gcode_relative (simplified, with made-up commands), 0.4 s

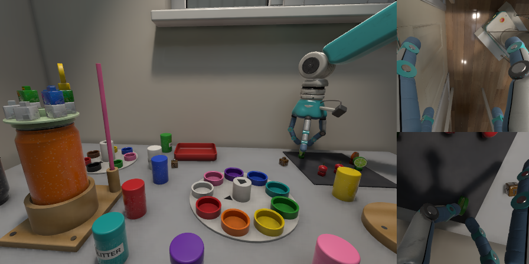R 316 -640 57, 0 0 -100, 95 30 0, 14, tips 0 -14 123, 90 0 114, 0 14 123, -96 0 108. L 389 266 340, 0 0 -100, 0 -100 0, 126, tips 0 73 123, 73 0 123, 0 -73 123, -73 0 123. Base. Head -42 16. Camera 147 -62 234, 71 -64 -28, -67 -74 0

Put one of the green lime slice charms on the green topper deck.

T1 G91 G1 X0.9 Y-0.1 Z-9.1 A0.0 B0.0 C0.0 S13.7
